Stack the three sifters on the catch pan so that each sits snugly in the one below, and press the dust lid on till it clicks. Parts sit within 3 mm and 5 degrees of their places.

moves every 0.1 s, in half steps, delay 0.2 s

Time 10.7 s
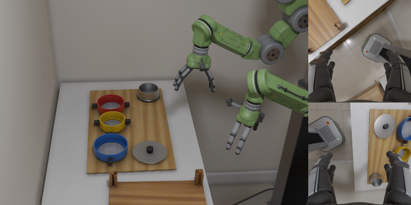C535 R539751640491599495401490488126t518426647i518574647m482574647r482426647e613719660 L582760571493599512554494584126t518574647i518426647m482426647r482574647e657727574

R391478509514474508500
R390478511514474508500
R390478511515474506500
R390478511517474507500
R390476511517474507500
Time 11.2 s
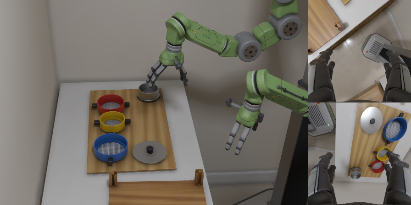C535 R510747642487599505407490464126t518426647i518574647m482574647r482426647e589713655 L582760571493599512554494584126t518574647i518426647m482426647r482574647e657727574

R388478510515474506500
R387478512515472506500
R389478513517472507500
R393476515517472507500
R398476513515472506500
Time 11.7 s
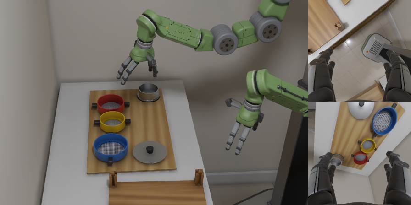C535 R480741645481597515419493442126t518426647i518574647m482574647r482426647e565702650 L581760571493599512554494584126t518574647i518426647m482426647r482574647e657727574

R407478514515472506500
R426480513513476505500
R446484511511482504500
R472490505507490504500
R492496502
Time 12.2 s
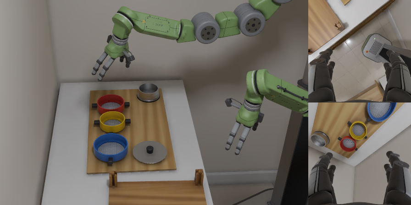C535 R458737648475594522433500425126t518426647i518574647m482574647r482426647e549689648 L581760571493599512554494584126t518574647i518426647m482426647r482574647e657727574

hold
R503496499
hold
hold
hold
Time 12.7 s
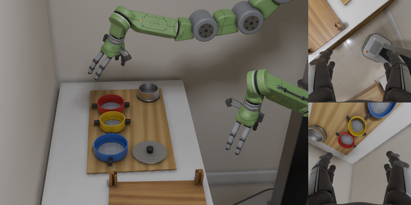C535 R456736648473593523435500424126t518426647i518574647m482574647r482426647e548689648 L581760571493599512554494584126t518574647i518426647m482426647r482574647e657727574

hold
R505496498
R507496499
hold
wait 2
R503500499e498498499 L503502499e496504500
